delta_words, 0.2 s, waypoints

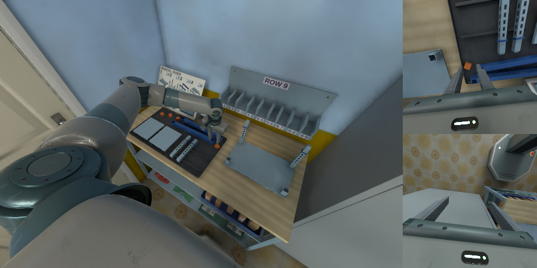R 580 535 -105, 0 100 0, -82 0 57, 128. L 76 693 562, 6 99 8, -83 0 56, 40. Base. Head 34 49. Camera 1576, 0 75 66, 100 0 0

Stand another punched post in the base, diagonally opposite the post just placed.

R right 0 tipaway 0 L left 43 down 9 near 5 tipnear 10 tipleft 7 B500500500 E499500
